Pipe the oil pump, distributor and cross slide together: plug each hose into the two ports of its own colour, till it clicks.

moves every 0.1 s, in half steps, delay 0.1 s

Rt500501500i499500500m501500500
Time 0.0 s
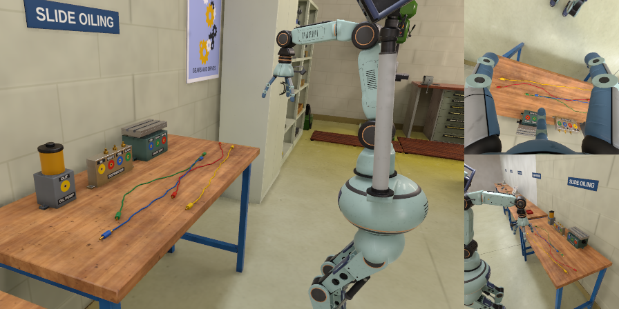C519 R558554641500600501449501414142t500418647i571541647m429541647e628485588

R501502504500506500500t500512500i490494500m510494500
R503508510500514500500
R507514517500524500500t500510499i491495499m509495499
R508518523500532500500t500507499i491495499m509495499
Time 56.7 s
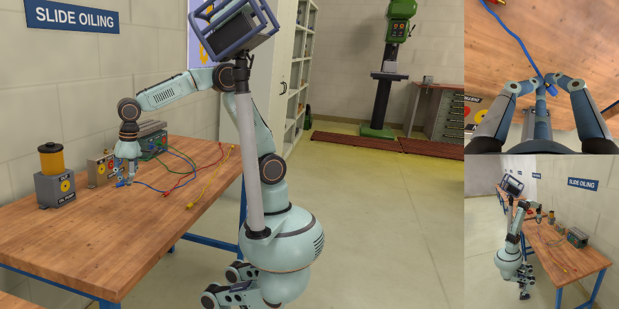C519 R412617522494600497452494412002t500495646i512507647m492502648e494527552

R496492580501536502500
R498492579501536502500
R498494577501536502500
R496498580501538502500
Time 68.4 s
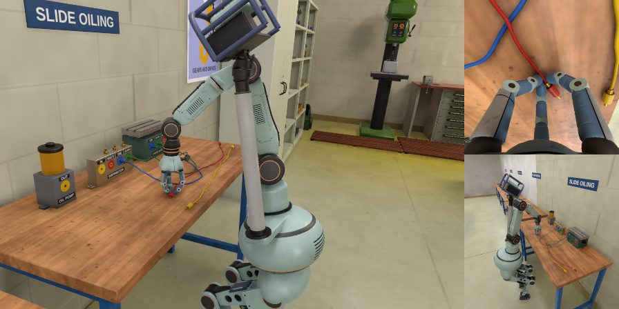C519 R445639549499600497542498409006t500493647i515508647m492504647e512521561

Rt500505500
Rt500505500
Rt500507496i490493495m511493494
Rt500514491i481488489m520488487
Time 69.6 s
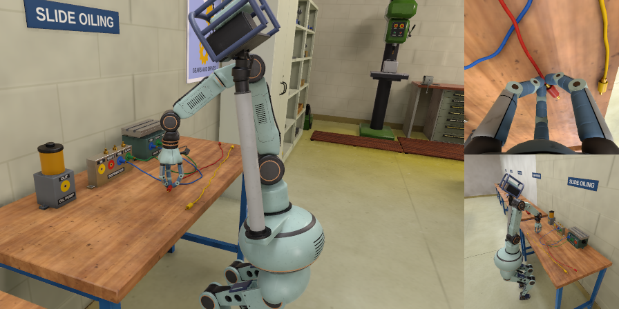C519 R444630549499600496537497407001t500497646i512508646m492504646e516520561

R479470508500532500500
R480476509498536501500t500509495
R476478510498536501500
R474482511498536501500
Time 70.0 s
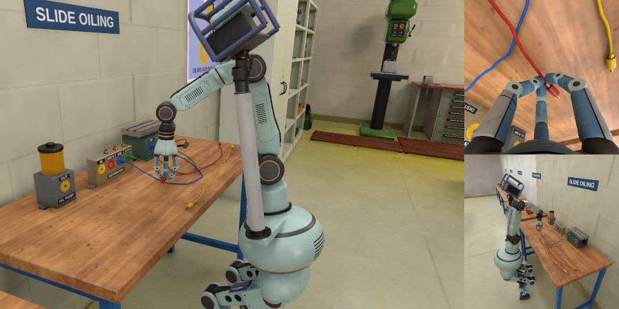C519 R439624551497600496513496401002t500496647i513507646m492504647e517519562

R472482511498536501500
R472482511498536501500
R474482511500536500500
R474484511500536500500
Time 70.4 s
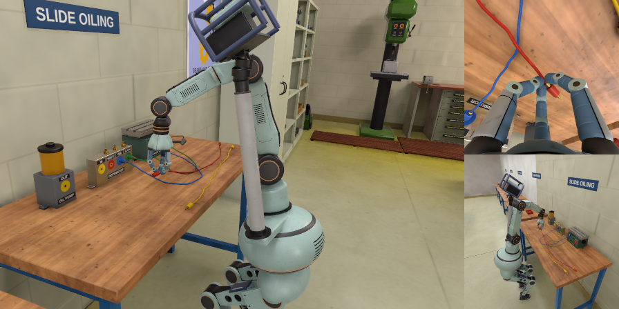C519 R433620554496600496486495401002t500496647i513507646m492504647e515520562

R471486510499536502500
R472488511499536502500
R474490511500536500500
R474492511500536500500
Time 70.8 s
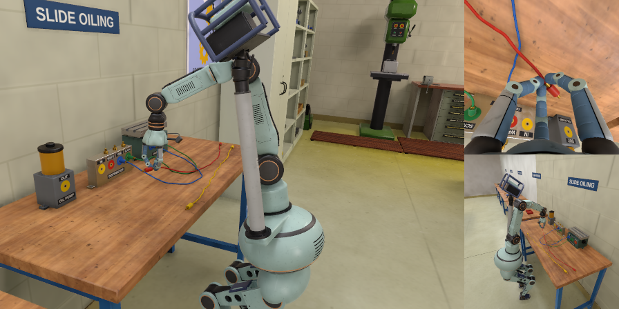C519 R427617556494600496460494409002t500496647i513507646m492504647e512521562

R472492511499536502500
R472494511499536502500
R474496511501536502500
R473498509501536502500
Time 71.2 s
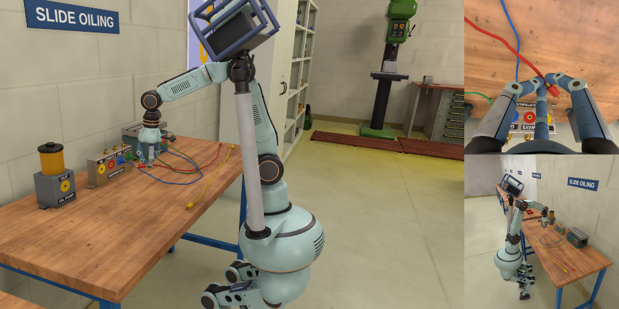C519 R421615559492600497436493423002t500496647i513507646m492504647e508522562

R473498509501534502500
R472500511501536502500
R472502511501536502500
R472504511499536502500
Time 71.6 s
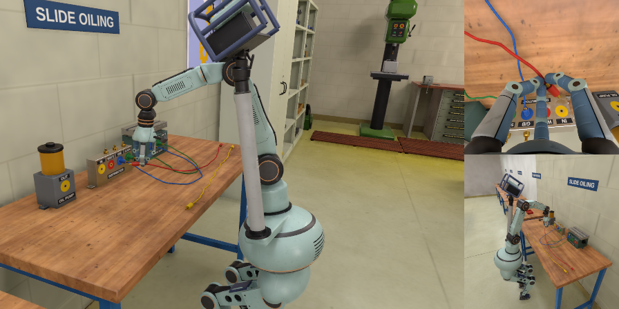C519 R414615562491600500416492446002t500496647i513507646m492504647e502524562

R474504511499536502500
R474504511501536502500
R473506509501536502500
R470510510501534502500
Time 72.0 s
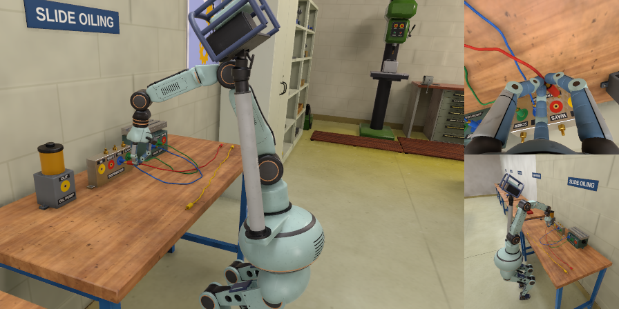C519 R409616564490599502405491471002t500496647i513507646m492504647e498526562

R466516513501528502500
R460524515500516500500
R460530515
R473522509
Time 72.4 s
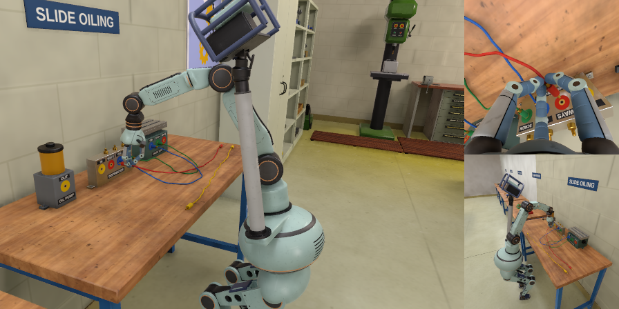C519 R402620567490599504402491484002t500496647i513507646m492504647e492529562

R490508503
R500500500
hold
hold
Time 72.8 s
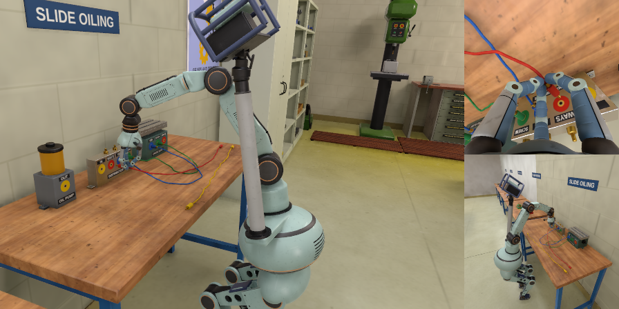C519 R399622567490599504402491484002t500496647i513507646m492504647e488532563

R495500503500504500500
R488502509499506498500
R482502511499506498500
R482502509499506498500
R483500507499508498500
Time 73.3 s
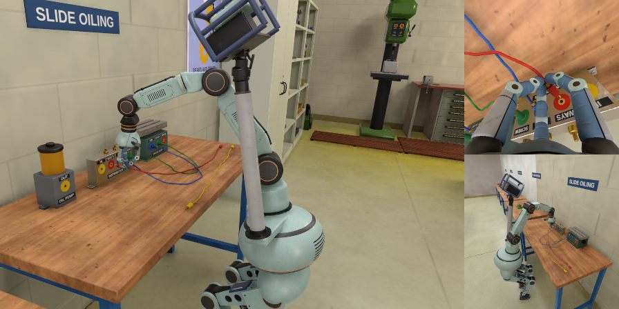C519 R397622569491600504401492487002t500496647i513507646m492504647e486533563

R483500505498508499500
R486500504
R491502504
R493504504
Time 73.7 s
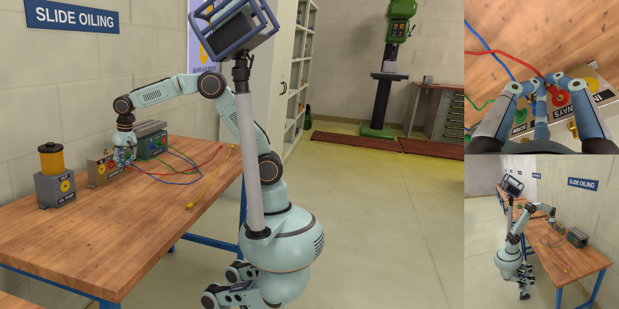C519 R394622570492600503401493492002t500496647i513507646m492504647e482536563

R493506504
R493506506
R493504506
R492502502
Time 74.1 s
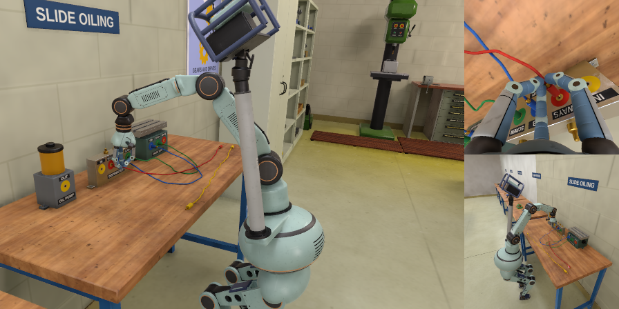C519 R392624571492600503401493492002t500496647i513507646m492504647e480537564

R490498501t500510494i488493493m515492491
Rt500513492i485492491m517491489
R494498502t500515491i483491489m519491487
Rt500517490i480490488m521490486
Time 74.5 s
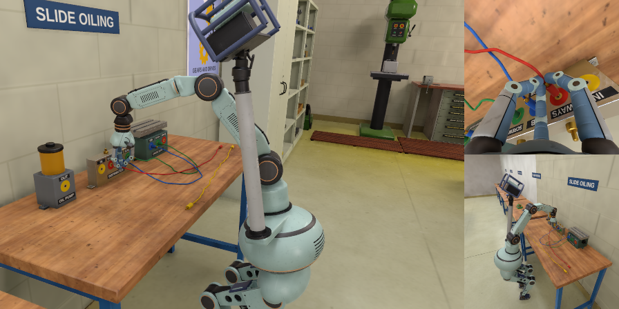C519 R391623571492600503401493492002t500495647i513506646m493503647e479538564

Rt500518489i478489486m523488484
R496500501502500501500t500523485i473486481m528485478
R496500501505500513500t500526482i470484477m531484473
R498500501509500527500i470484476m532483472
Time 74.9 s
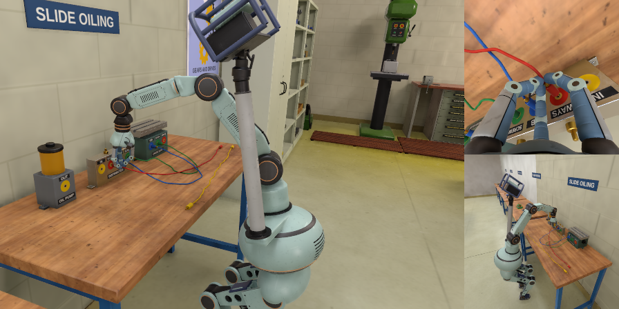C519 R391624571492600504401493492001t500496647i512506646m492502647e479538564

R500498500511500532500
R500498500511500534500t500525482
R498500501511502534500
R497500503513502534500t500525482m531485473
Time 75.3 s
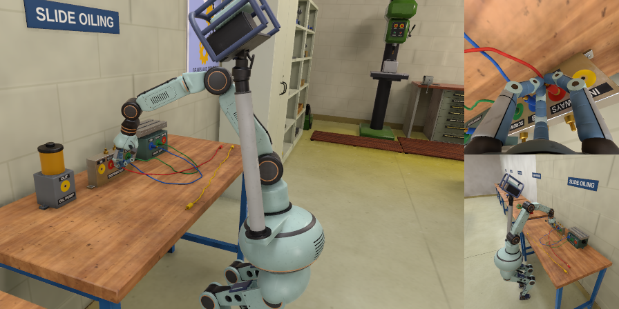C519 R391623571469594512405470490000t500497646i512506646m494500646e491530562

R495500503513500534500
R490498501511500532500
R484496502506500521500
R477496506
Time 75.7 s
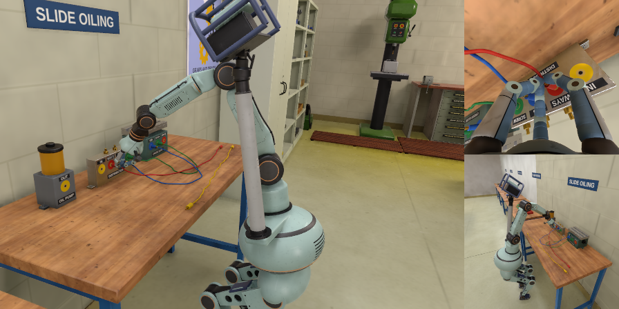C519 R390623572450585519413452487000t500496646i512505646m493499646e496527562

R470496510
R466494511
R466494511
R462494514t500529480
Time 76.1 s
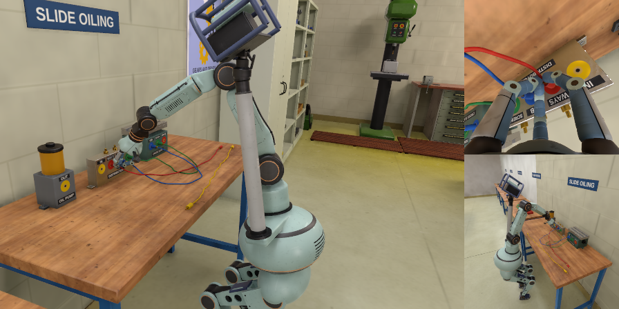C519 R388623572449584519414450487003t500493647i513502645m493499646e495527562

R464496514
Rt500532479
hold
hold
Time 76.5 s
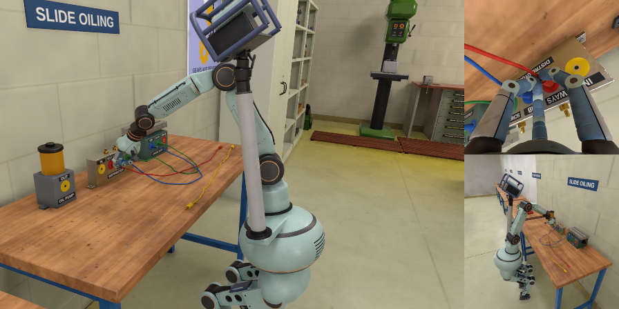C519 R387622572449584519414450487008t500490649i516494643m493495645e494528562

R487502505t500530480i468494480m530490475
R500504500t500523485i474498486m522495483
R506504498t500504494i489506497m504505496
R512502497t500490498i502512503m490513501
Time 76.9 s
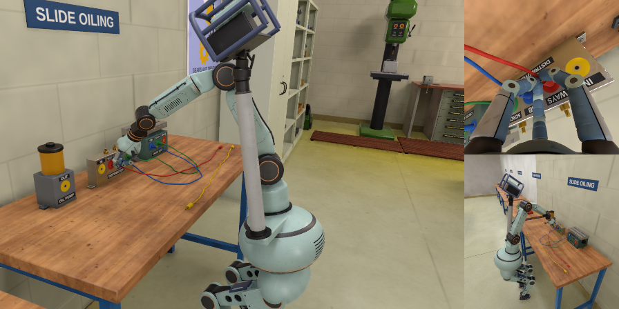C519 R387623572448583519415449487007t500490648i515495643m493496645e495527562

R512500497t500487499i504513504m489513502
R510492497500500500500t500487501i506512504m490510503
R514474498498500492500t500495501i503507502
R524456504493502483500t500500501i500503500m498502500
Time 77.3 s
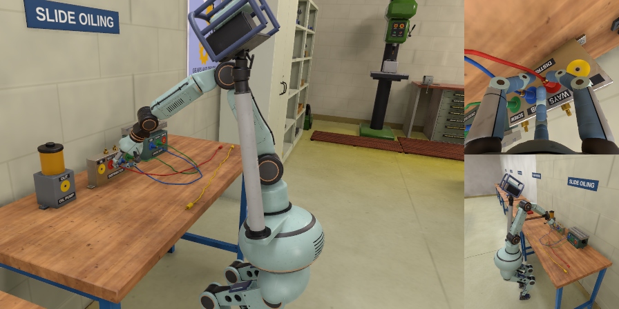C519 R389622572447583519415449487025t500478646i519508647m483509646e497526562

R541456529491510482500t500502500m500501500
R555470558492520486500i499499500
R562482579493526489500
R562492587494526491500
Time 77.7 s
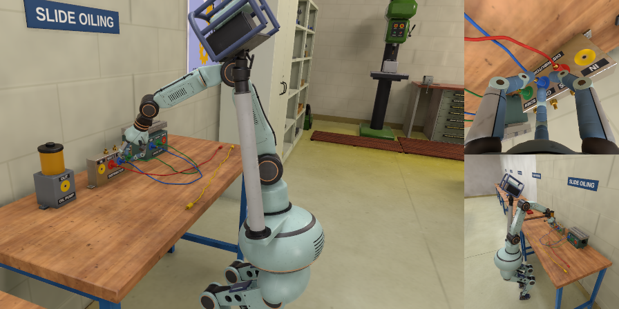C519 R398614578458589518409458496027t500479647i519511647m481511647e504524563

R563496589494526493500
R563496589496528493500
R560496588496528491500
R560498588496528491500
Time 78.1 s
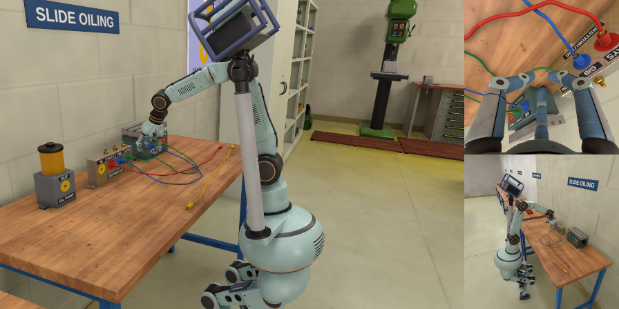C519 R412613597467592521409463517027t500479647i518510647m481511647e511521565

R561498590496526493500
R560500588496526493500
R562502587496526493500
R560504588496524493500
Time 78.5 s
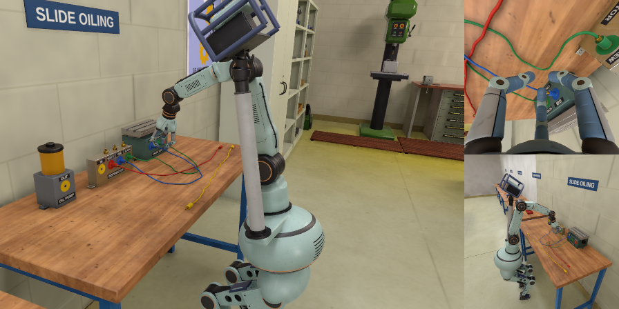C519 R426613617476594523412469536027t500479647i518510647m482511647e513521567

R561504591496522493500
R561506591497522495500
R562508587495526495500
R563508589493530496500
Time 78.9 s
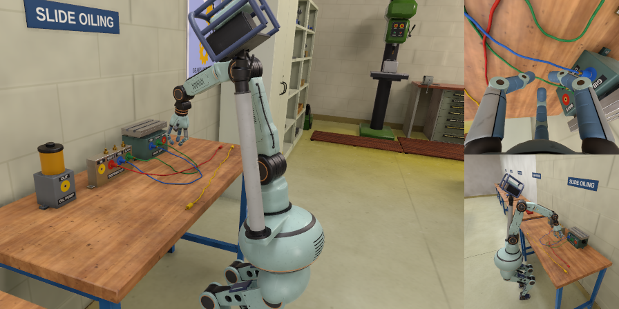C519 R439614636484596522418475552027t500479647i518510647m482511647e512522570

R561508591491530496500
R561510590491530496500
R561512590491532496500
R560512588491530498500
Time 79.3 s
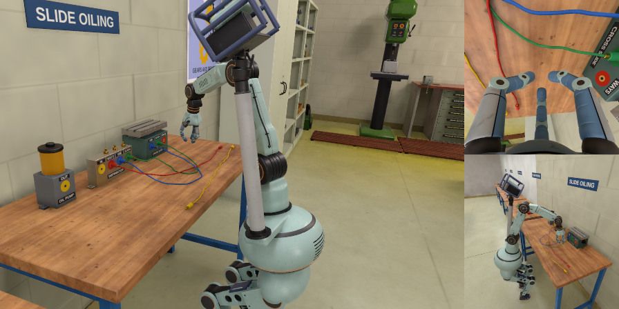C519 R455616658492598517434482572027t500479647i518510647m482511647e508526582

R563512589493530498500
R563512589493530496500
R561514590491528496500
R558516588491526498500
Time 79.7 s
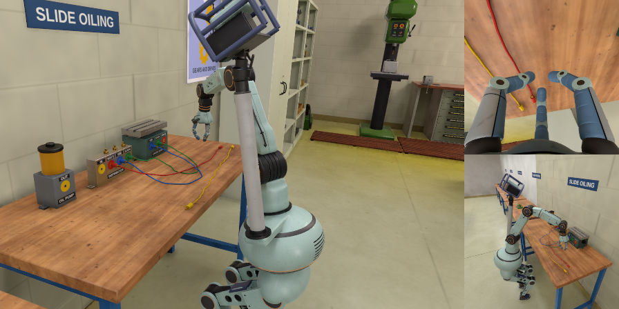C519 R467618675497599512449488585027t500479647i518510647m482511647e507531592

R561516590493528498500
R562514587493528498500
R552512573493522498500
R540510558496516499500
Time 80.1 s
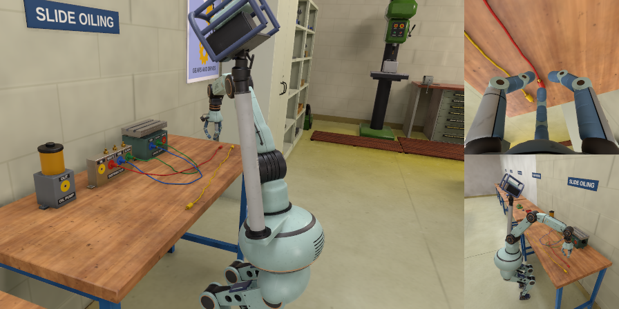C519 R481621694500600506468495595027t500479647i518510647m482511647e508542609

R521506532500510500500
hold
R500500500
hold
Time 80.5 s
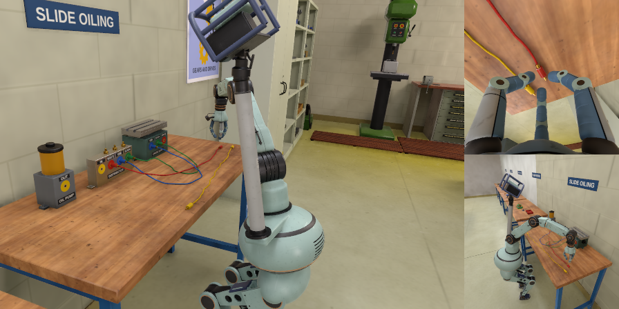C519 R486623701500600504476497597027t500479647i518510647m482511647e509548616

R499504498
R504520493499502498500
R509540487499506498500
R509558485500506500500
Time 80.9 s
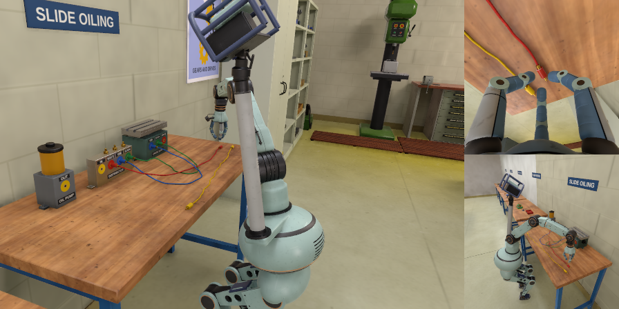C519 R487624701501600504476497597027t500479647i518510647m482511647e509547616

R507566486500506500500
R504554493
R501538498
R500520500
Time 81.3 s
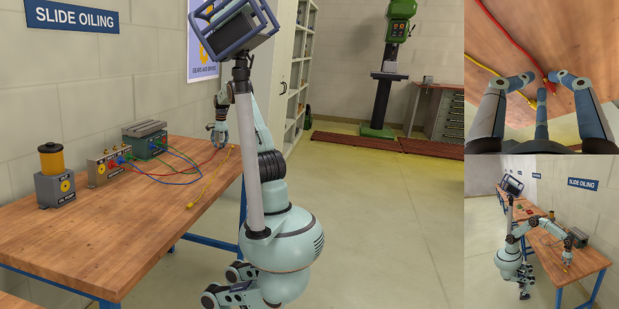C519 R488637698501600504480497598027t500479647i518510647m482511647e509548616

hold
hold
R500508500t500504500i495497500m504497500
R498508501
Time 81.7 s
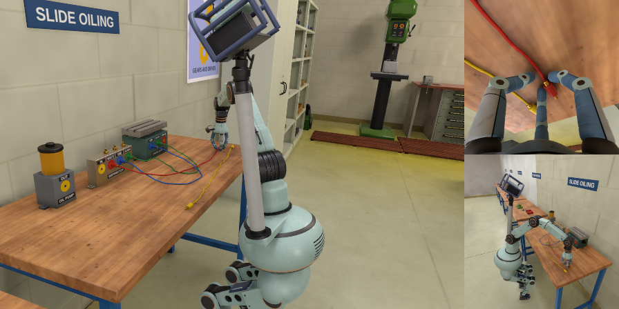C519 R488639698501600504480497598026t500479646i518511647m482511647e509548616

R496510501500500500500t500505500m505497500
Rt500504500i495497500m505498500
R500512500t500504501i500499500m501500500
Rt500504500
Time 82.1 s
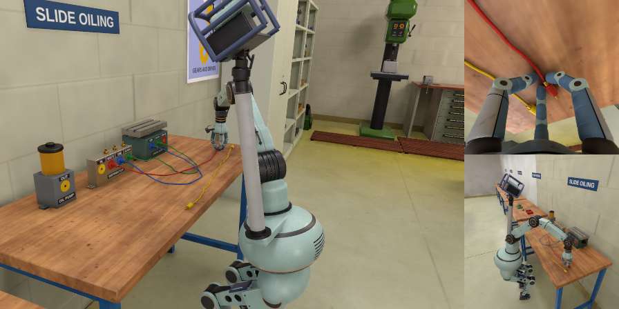C519 R488639698501600504480497598017t500484646i514508647m485508647e508548616

Rt500505500
Rt500505500
Rt500504500
Rt500504500
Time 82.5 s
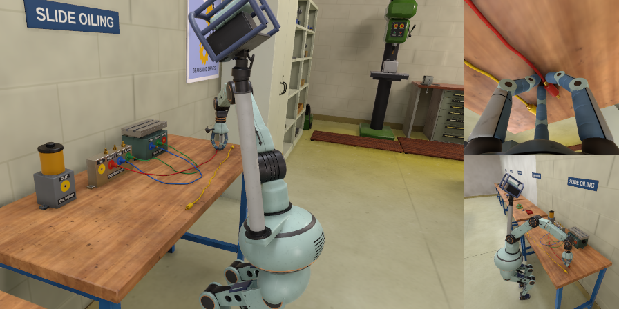C519 R488639698501600504480497598013t500490646i515508647m485509647e508548616

Rt500504500
Rt500504500
Rt500504500
R499512502t500505500
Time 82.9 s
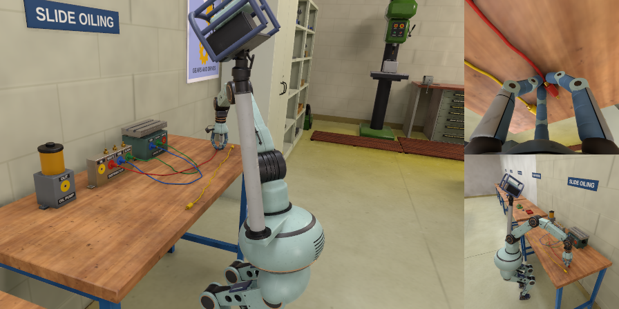C519 R488639698501600504480497598011t500494647i515509647m485509647e508548616

Rt500505500
Rt500504498i494496498m507496497
Rt500511493i485490492m516491491
Rt500517488i477486485m524487485
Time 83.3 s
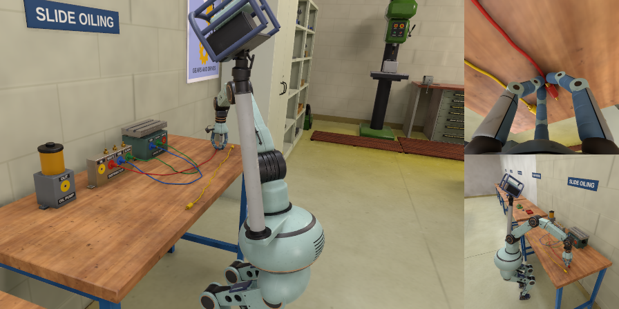C519 R488639698501600503480497598008t500497647i514509647m486508647e508548616

Rt500518488i476485484m521488486
R501508502m517492489
R500488500
R498462499
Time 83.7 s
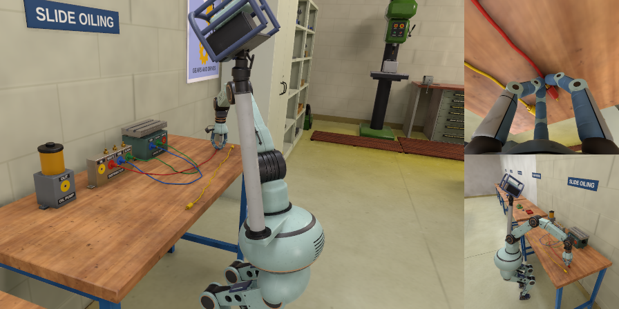C519 R488639698501600504480497598000t500499645i512508645m494502642e508548616

R488442493500492500500t500515490i480487487m515493491
R479440483500482500500t500512493i484489491m510496494
R472452480502474499500
R472466479502468499500
